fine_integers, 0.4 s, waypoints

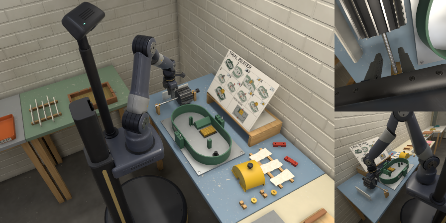R 381 263 116, 1 -1 -100, 2 -100 1, 36. Base. Camera -162 -988 1212, 28 69 -67, 90 -43 -7
38074,26315,11603,31323,340,80,3564,0,0,0

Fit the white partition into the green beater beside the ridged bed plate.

41868,37452,10337,31390,349,40,3564,0,1,1
